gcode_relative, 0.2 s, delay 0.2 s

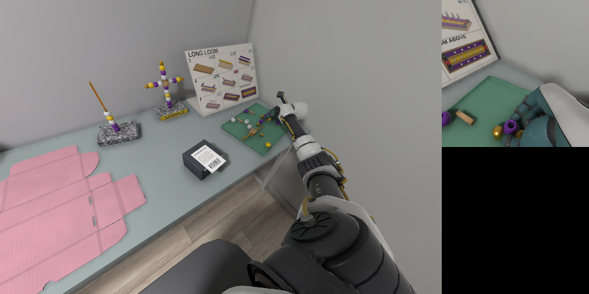R 536 -720 21, 53 25 -81, 43 -90 0, 9, tips 15 29 124, 16 64 125, 6 43 73, -10 40 65, -21 39 59. Base. Head -35 41. Camera 133 -55 534, 50 -43 -75, -57 -81 8

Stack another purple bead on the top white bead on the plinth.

G91 G1 X-0.2 Y0.9 Z6.4 A0.0 B0.0 C0.0 S0.4
M100 (thumb) -0.2 -2.3 1.7
M100 (index) -1.0 3.2 1.7
M100 (middle) 0.1 0.1 -1.1
M100 (ring) 0.0 0.0 -1.1
M100 (little) 0.9 0.2 0.2
